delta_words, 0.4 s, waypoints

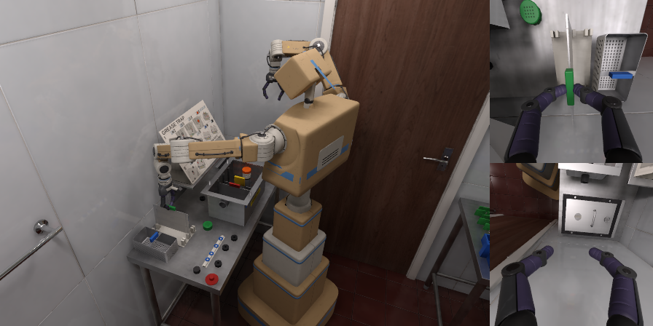R 163 666 1695, 0 100 0, -95 0 32, 55, tips 0 -36 146, 0 35 146. L -358 993 1129, 0 100 0, -38 0 -93, 6, tips 0 9 145, 0 -13 146. Base. Camera 1173, 0 55 84, 100 0 0

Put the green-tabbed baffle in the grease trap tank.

R right 0 open 1t500500500 L right 17 up 56 near 2 close 6t500481490i500528485 B500500500
